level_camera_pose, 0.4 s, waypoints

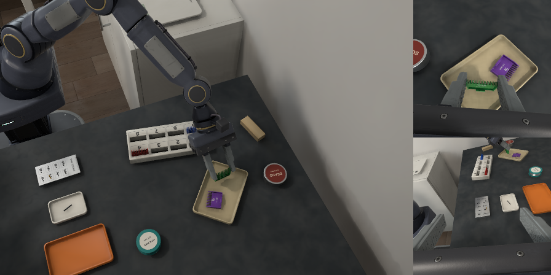R -554 772 385, 80 47 38, 37 11 -92, 110. L 81 959 484, 32 72 -62, -89 0 -46, 44. Camera 1016, 4 85 52, 100 -4 0
R362693346580547538537511408110 L520740371532572438411500454044

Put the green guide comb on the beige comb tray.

L520741371532572438411500454038
